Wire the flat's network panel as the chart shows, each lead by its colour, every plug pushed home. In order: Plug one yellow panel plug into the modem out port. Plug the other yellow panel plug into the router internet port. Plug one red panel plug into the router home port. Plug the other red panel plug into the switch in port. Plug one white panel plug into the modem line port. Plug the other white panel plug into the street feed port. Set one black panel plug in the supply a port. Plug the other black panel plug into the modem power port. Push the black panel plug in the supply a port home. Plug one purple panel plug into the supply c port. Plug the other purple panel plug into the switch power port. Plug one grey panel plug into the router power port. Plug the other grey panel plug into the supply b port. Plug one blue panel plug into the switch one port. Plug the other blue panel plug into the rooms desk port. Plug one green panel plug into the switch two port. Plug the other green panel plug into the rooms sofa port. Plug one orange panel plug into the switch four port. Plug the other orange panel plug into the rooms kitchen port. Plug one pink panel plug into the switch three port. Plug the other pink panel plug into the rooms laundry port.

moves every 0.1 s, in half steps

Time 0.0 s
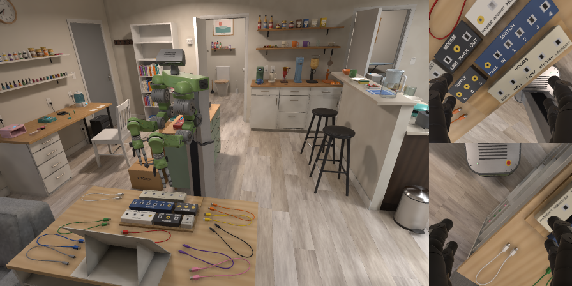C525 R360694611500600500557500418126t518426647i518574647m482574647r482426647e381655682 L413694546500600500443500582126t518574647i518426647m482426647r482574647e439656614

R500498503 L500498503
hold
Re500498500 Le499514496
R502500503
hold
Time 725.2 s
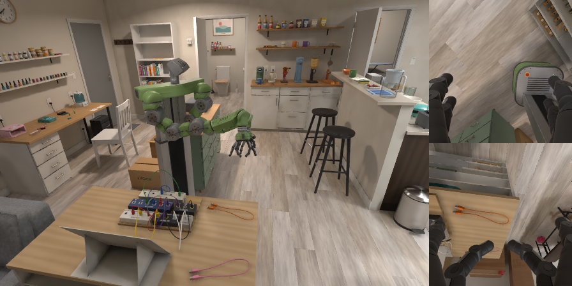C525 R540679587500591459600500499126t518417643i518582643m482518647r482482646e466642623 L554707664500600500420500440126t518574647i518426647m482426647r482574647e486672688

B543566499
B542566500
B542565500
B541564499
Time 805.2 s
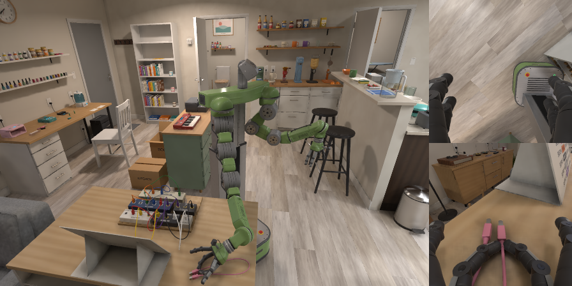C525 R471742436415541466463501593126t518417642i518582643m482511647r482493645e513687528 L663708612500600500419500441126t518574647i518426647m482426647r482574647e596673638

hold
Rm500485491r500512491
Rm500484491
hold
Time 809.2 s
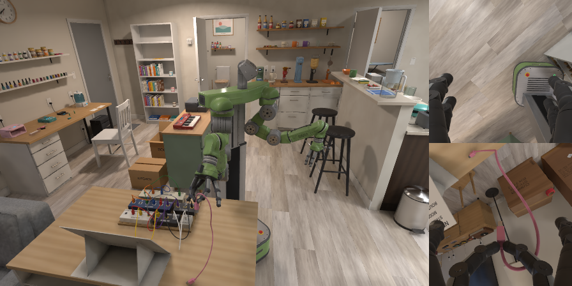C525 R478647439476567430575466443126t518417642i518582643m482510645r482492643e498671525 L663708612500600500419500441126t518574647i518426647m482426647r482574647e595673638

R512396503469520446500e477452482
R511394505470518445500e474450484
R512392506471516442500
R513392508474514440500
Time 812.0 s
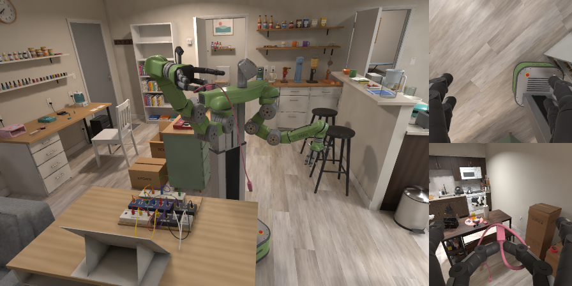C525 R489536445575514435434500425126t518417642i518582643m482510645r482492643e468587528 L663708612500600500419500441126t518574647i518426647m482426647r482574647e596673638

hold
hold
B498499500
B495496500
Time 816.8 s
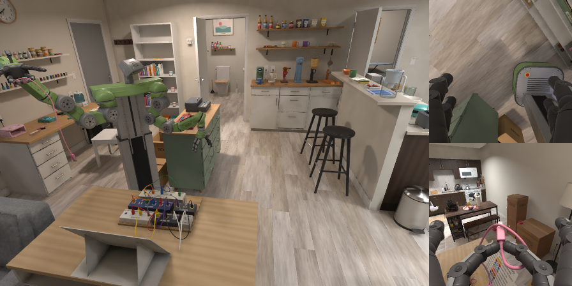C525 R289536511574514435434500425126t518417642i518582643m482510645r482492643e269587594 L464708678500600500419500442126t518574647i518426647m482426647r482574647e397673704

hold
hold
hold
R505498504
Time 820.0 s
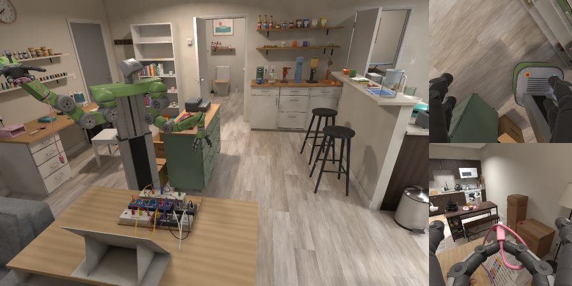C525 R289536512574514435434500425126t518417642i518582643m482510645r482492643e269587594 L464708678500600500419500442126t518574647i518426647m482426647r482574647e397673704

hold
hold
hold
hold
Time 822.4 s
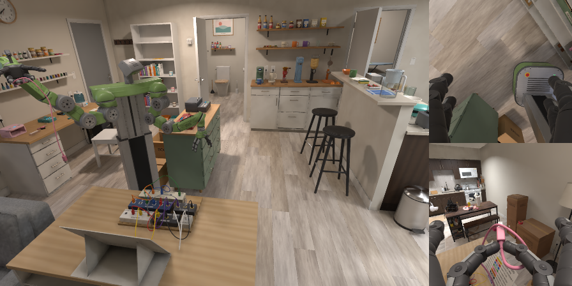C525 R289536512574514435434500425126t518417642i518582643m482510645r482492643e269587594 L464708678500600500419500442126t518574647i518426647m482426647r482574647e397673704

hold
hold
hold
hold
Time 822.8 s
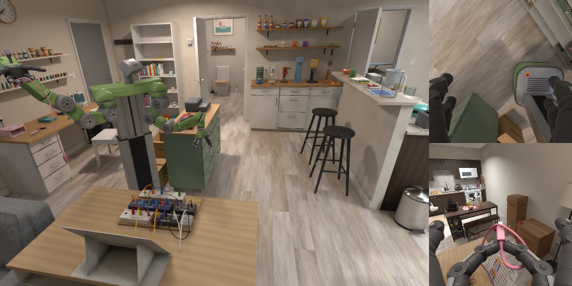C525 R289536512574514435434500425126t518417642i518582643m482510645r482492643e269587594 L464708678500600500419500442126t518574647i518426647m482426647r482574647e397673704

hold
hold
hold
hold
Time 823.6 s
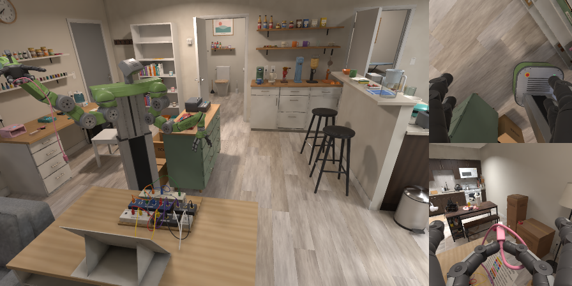C525 R289536512574514435434500425126t518417642i518582643m482510645r482492643e269587594 L464708678500600500419500442126t518574647i518426647m482426647r482574647e397673704

hold
hold
hold
hold
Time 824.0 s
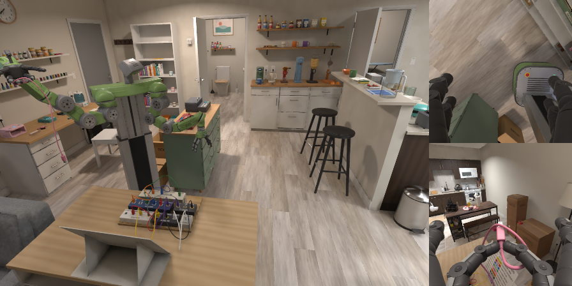C525 R289536512574514435434500425126t518417642i518582643m482510645r482492643e269587594 L464708678500600500419500442126t518574647i518426647m482426647r482574647e397673704

hold
hold
hold
hold
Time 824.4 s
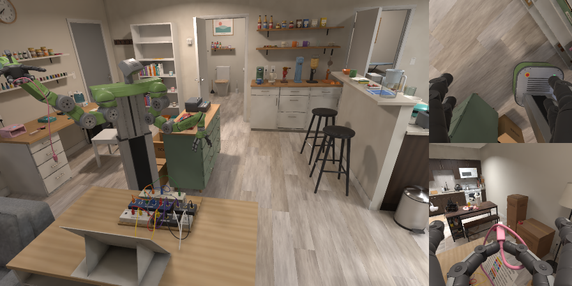C525 R289536512574514435434500425126t518417642i518582643m482510645r482492643e269587594 L464708678500600500419500442126t518574647i518426647m482426647r482574647e397673704

hold
hold
hold
hold
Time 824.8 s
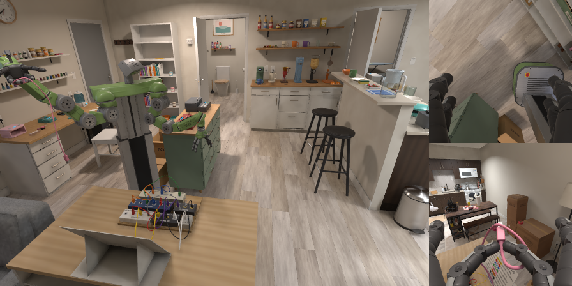C525 R289536512574514435434500425126t518417642i518582643m482510645r482492643e269587594 L464708678500600500419500442126t518574647i518426647m482426647r482574647e397673704

hold
hold
hold
hold
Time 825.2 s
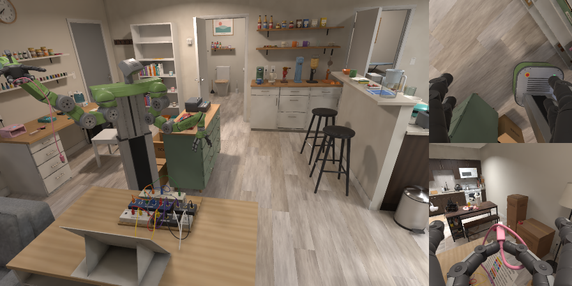C525 R289536512574514435434500425126t518417642i518582643m482510645r482492643e269587594 L464708678500600500419500442126t518574647i518426647m482426647r482574647e397673704

hold
hold
hold
hold
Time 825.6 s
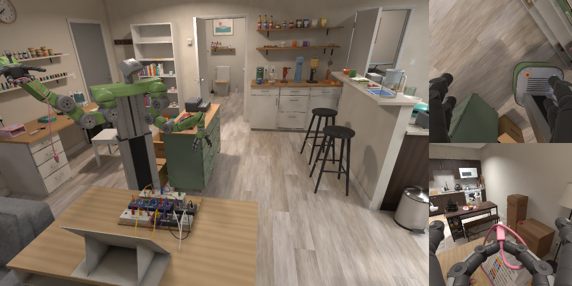C525 R289536512574514435434500425126t518417642i518582643m482510645r482492643e269587594 L464708678500600500419500442126t518574647i518426647m482426647r482574647e397673704

hold
hold
hold
hold
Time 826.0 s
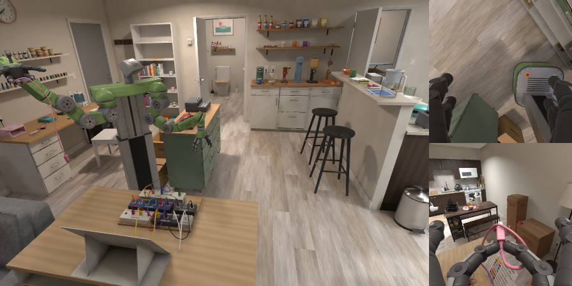C525 R289536512574514435434500425126t518417642i518582643m482510645r482492643e269587594 L464708678500600500419500442126t518574647i518426647m482426647r482574647e397673704

hold
hold
hold
hold
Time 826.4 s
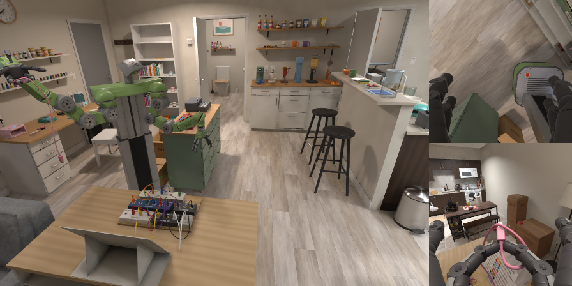C525 R289536512574514435434500425126t518417642i518582643m482510645r482492643e269587594 L464708678500600500419500442126t518574647i518426647m482426647r482574647e397673704

hold
hold
hold
hold
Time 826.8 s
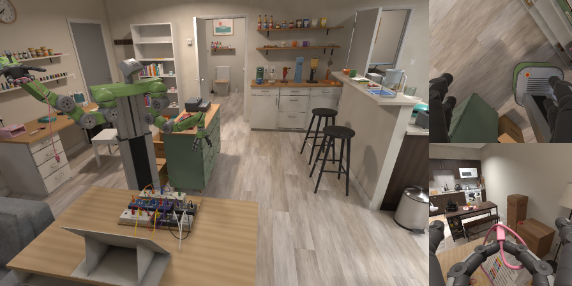C525 R289536512574514435434500425126t518417642i518582643m482510645r482492643e269587594 L464708678500600500419500442126t518574647i518426647m482426647r482574647e397673704

hold
hold
hold
hold
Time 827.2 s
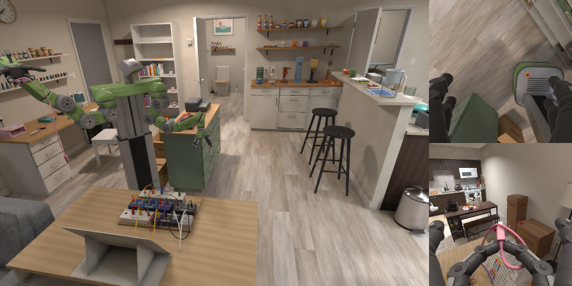C525 R289536512574514435434500425126t518417642i518582643m482510645r482492643e269587594 L464708678500600500419500442126t518574647i518426647m482426647r482574647e397673704

hold
hold
hold
hold
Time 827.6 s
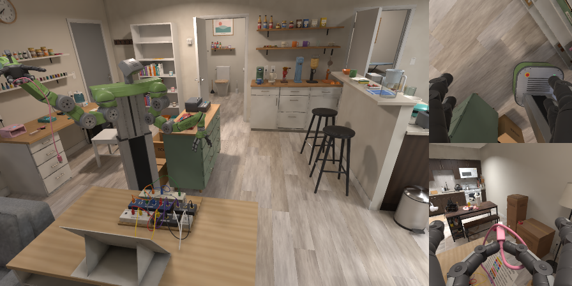C525 R289536512574514435434500425126t518417642i518582643m482510645r482492643e269587594 L464708678500600500419500442126t518574647i518426647m482426647r482574647e397673704

hold
hold
hold
hold
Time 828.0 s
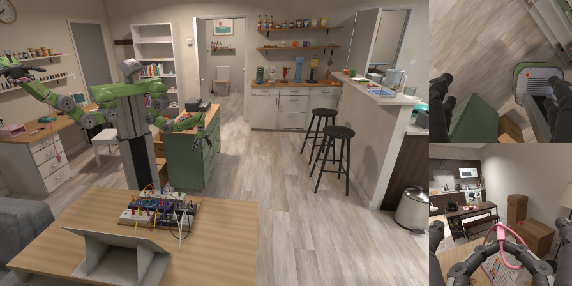C525 R289536512574514435434500425126t518417642i518582643m482510645r482492643e269587594 L464708678500600500419500442126t518574647i518426647m482426647r482574647e397673704

hold
hold
hold
hold
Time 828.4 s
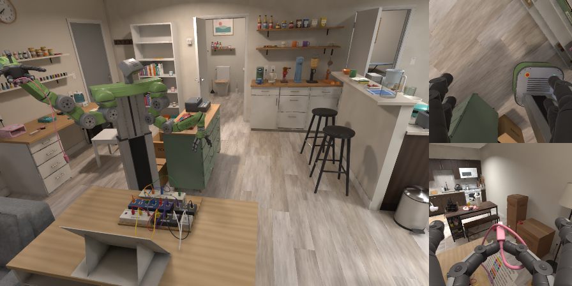C525 R289536512574514435434500425126t518417642i518582643m482510645r482492643e269587594 L464708678500600500419500442126t518574647i518426647m482426647r482574647e397673704

hold
hold
hold
hold
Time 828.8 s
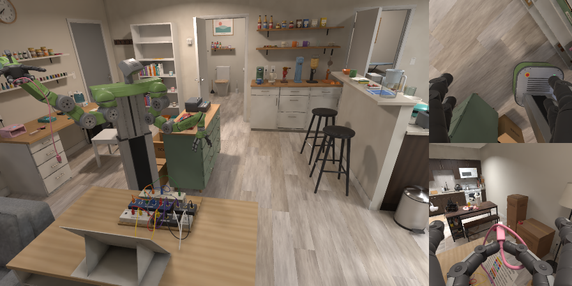C525 R289536512574514435434500425126t518417642i518582643m482510645r482492643e269587594 L464708678500600500419500442126t518574647i518426647m482426647r482574647e397673704

hold
hold
hold
hold
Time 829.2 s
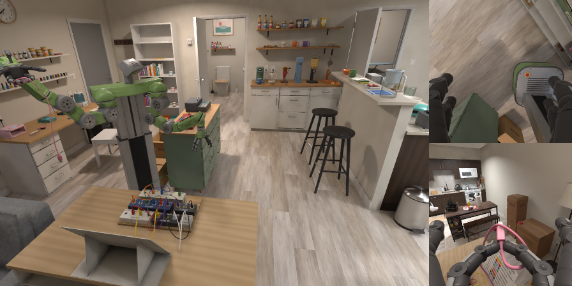C525 R289536512574514435434500425126t518417642i518582643m482510645r482492643e269587594 L464708678500600500419500442126t518574647i518426647m482426647r482574647e397673704

hold
hold
hold
hold
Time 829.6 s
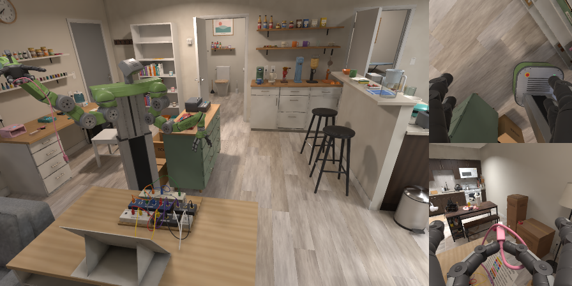C525 R289536512574514435434500425126t518417642i518582643m482510645r482492643e269587594 L464708678500600500419500442126t518574647i518426647m482426647r482574647e397673704

hold
hold
hold
hold
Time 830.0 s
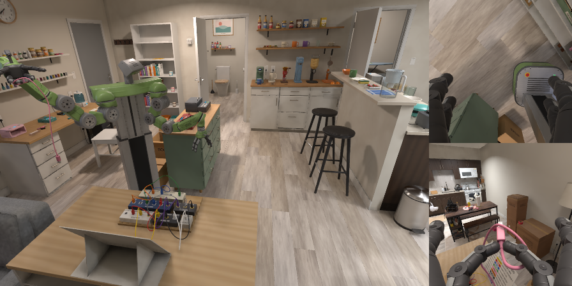C525 R289536512574514435434500425126t518417642i518582643m482510645r482492643e269587594 L464708678500600500419500442126t518574647i518426647m482426647r482574647e397673704

hold
hold
hold
hold
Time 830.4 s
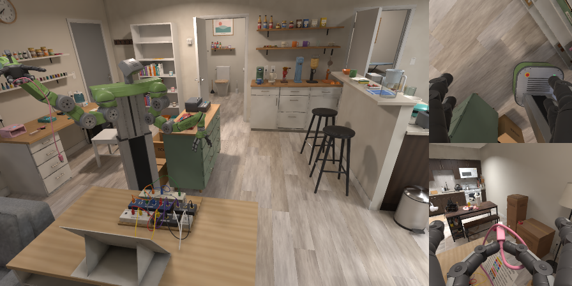C525 R289536512574514435434500425126t518417642i518582643m482510645r482492643e269587594 L464708678500600500419500442126t518574647i518426647m482426647r482574647e397673704

hold
hold
hold
hold
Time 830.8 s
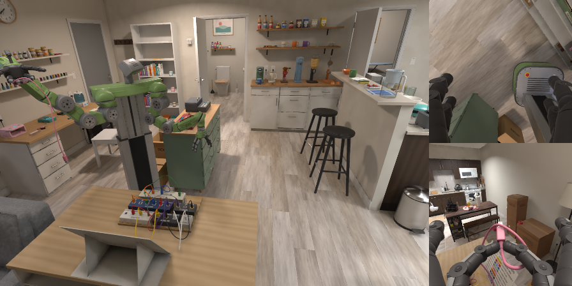C525 R289536512574514435434500425126t518417642i518582643m482510645r482492643e269587594 L464708678500600500419500442126t518574647i518426647m482426647r482574647e397673704

hold
hold
hold
hold
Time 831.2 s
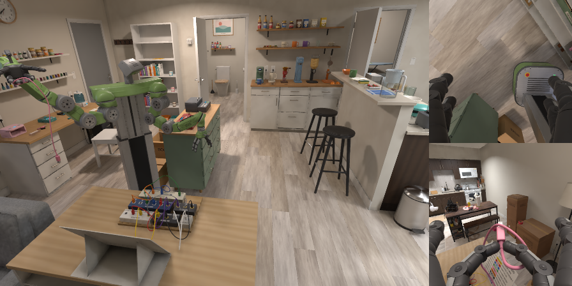C525 R289536512574514435434500425126t518417642i518582643m482510645r482492643e269587594 L464708678500600500419500442126t518574647i518426647m482426647r482574647e397673704

hold
hold
hold
hold
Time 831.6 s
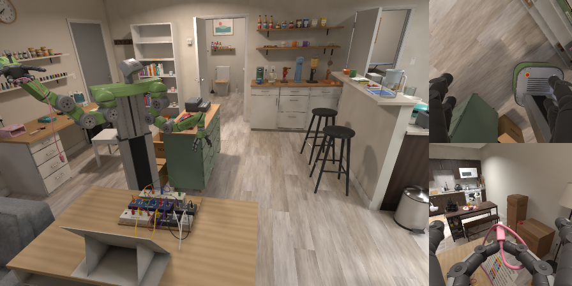C525 R289536512574514435434500425126t518417642i518582643m482510645r482492643e269587594 L464708678500600500419500442126t518574647i518426647m482426647r482574647e397673704

hold
hold
hold
hold
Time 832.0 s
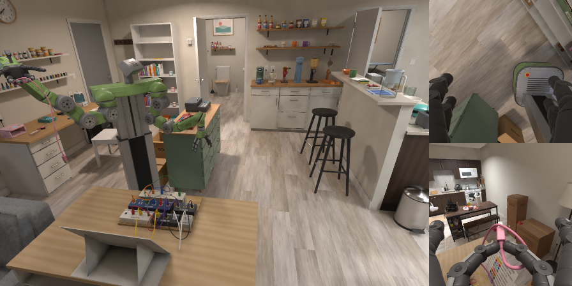C525 R289536512574514435434500425126t518417642i518582643m482510645r482492643e269587594 L464708678500600500419500442126t518574647i518426647m482426647r482574647e397673704

hold
hold
hold
R501498504
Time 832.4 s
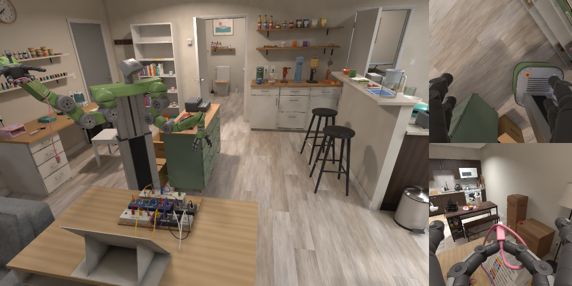C525 R289536512574514435434500425126t518417642i518582643m482510645r482492643e269587594 L464708678500600500419500442126t518574647i518426647m482426647r482574647e397673704

R502506503505502504500
R501516502509504506500e503502493
R503528500514508510500e503506490
R503538498519510513500e509502491
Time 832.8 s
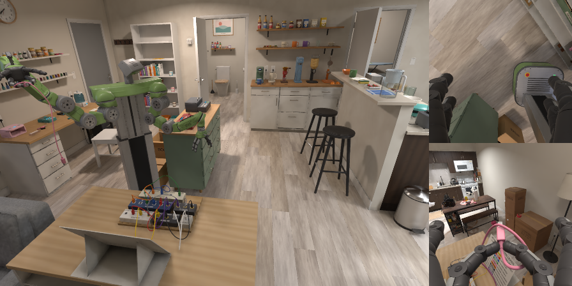C525 R289541511571522433431502428126t518417642i518582643m482510645r482492643e269588593 L464708678500600500419500442126t518574647i518426647m482426647r482574647e397673704

R505544497524512517500
R505552494527512520500
R505556494530514521500
R504556495530514521500e523494488
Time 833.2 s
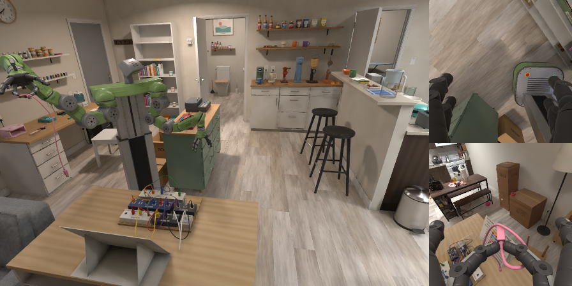C525 R290553509560544434424506435126t518417642i518582643m482510645r482492643e273586593 L464708678500600500419500442126t518574647i518426647m482426647r482574647e397673704

R504556495530514521500e526496484
R504560492530514521500
R504560492530514521500
R505558494530514521500e531492485 Le500502500
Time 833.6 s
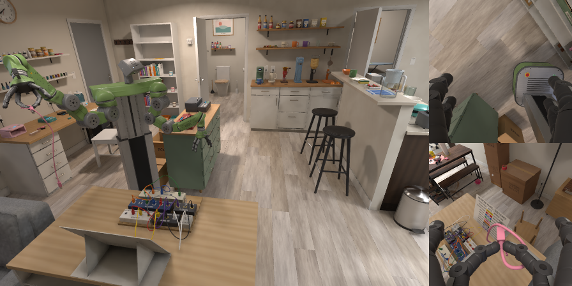C525 R290566506546565440417507444126t518417642i518582643m482510645r482492643e279585590 L464708678500600500419500442126t518574647i518426647m482426647r482574647e397673704

R504558495530514521500e532494482 Le502504499
R504558495530514521500e533490484 Le502506499
R504562492530514521500
R504560492530514521500
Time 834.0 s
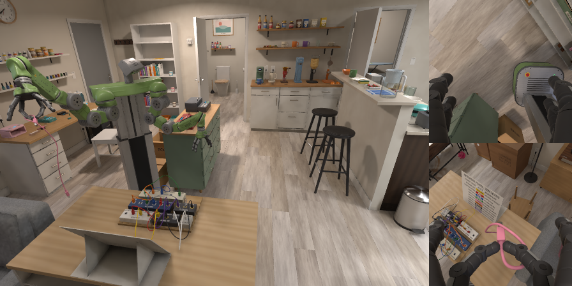C525 R290580505530582452411505454126t518417642i518582643m482510645r482492643e285584587 L464708678500600500419500442126t518574647i518426647m482426647r482574647e397673704

R503556493528512519500
R502548496524512517500
R503542498520510515500
R502536499517508513500
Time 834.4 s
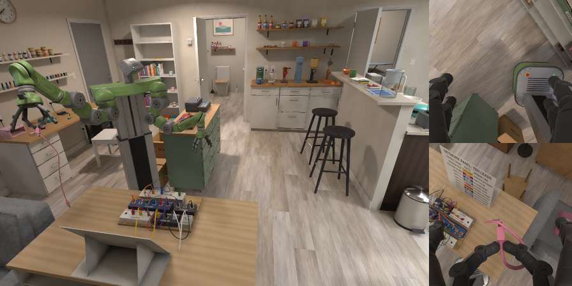C525 R290590503517592465408502461126t518417642i518582643m482510645r482492643e291581585 L464708678500600500419500442126t518574647i518426647m482426647r482574647e397673704

R502526499511506509500
R501518502507504507500
R500510503505502504500
hold
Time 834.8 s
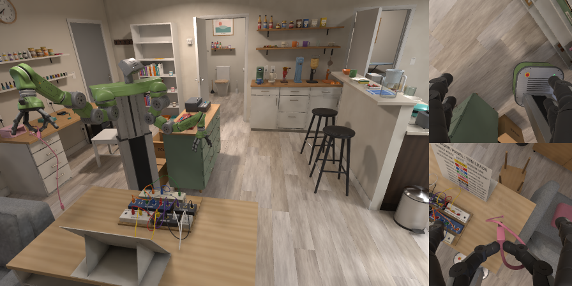C525 R290594503512595470407500464126t518417642i518582643m482510645r482492643e293581583 L464708678500600500419500442126t518574647i518426647m482426647r482574647e397673704

hold
hold
hold
hold
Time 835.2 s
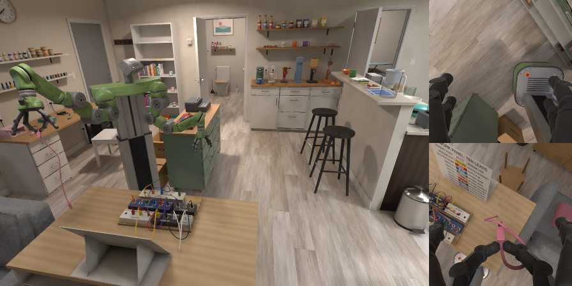C525 R290594503512595470407500464126t518417642i518582643m482510645r482492643e293580583 L464708678500600500419500442126t518574647i518426647m482426647r482574647e397673704

R503496505
hold
hold
hold
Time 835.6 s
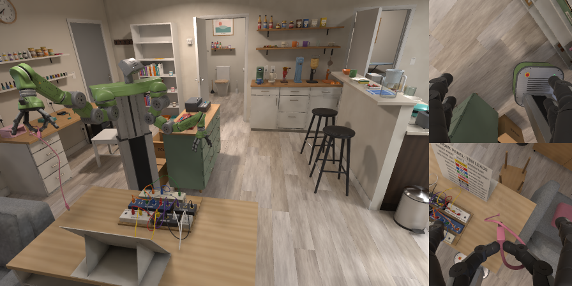C525 R290594503512595470407500464126t518417642i518582643m482510645r482492643e293580583 L464708678500600500419500442126t518574647i518426647m482426647r482574647e397673704

R501498504
hold
hold
hold
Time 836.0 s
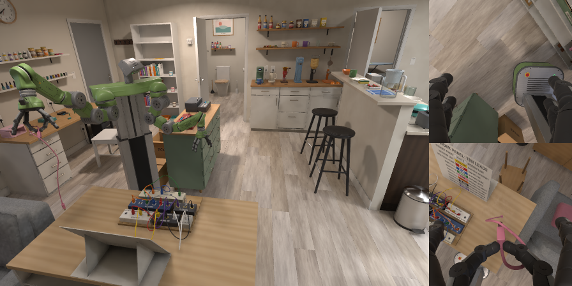C525 R290594503512595470407500464126t518417642i518582643m482510645r482492643e293580583 L464708678500600500419500442126t518574647i518426647m482426647r482574647e397673704

hold
hold
hold
hold
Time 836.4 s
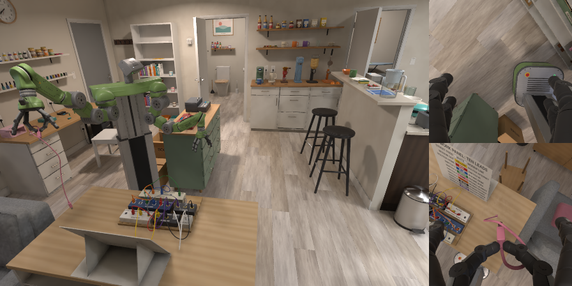C525 R290594503512595470407500464126t518417642i518582643m482510645r482492643e293580583 L464708678500600500419500442126t518574647i518426647m482426647r482574647e397673704

hold
hold
hold
hold
